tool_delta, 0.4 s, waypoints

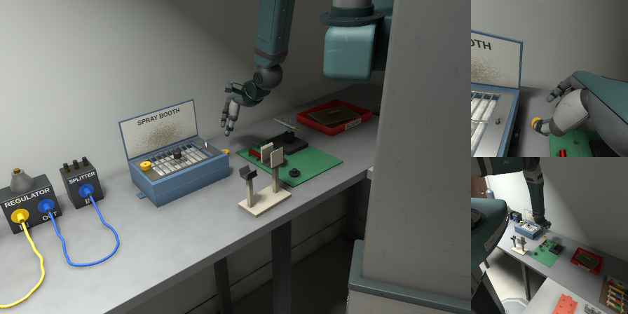R -63 490 1046, -41 91 -9, -23 0 97, 27, tips 16 18 124, 16 76 125, 6 44 74. Camera 590, -3 49 87, 100 7 0

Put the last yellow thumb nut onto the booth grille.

R463508537500497501499t500500500i500500500m500500500
